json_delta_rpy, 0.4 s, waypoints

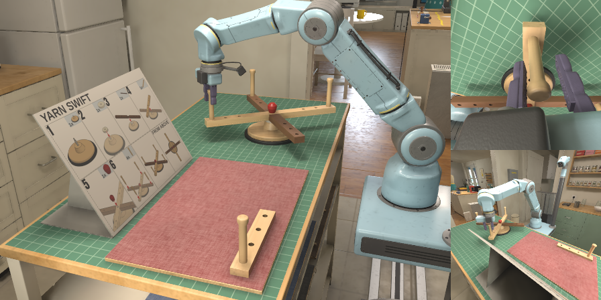R 648 -9 143, 1 0 -100, 75 -67 1, 32. Base. Camera 152 1213 551, 32 -86 -40, -94 -34 -2

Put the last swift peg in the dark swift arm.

{"arm": {"position": {"x": -10.1, "y": 16.2, "z": 64.4}, "rotation": {"roll": -0.2, "pitch": 0.1, "yaw": 1.0}, "grip": 0.49}, "base": {"forward": 0.0, "left": 0.1, "turn_left": 0.0}}
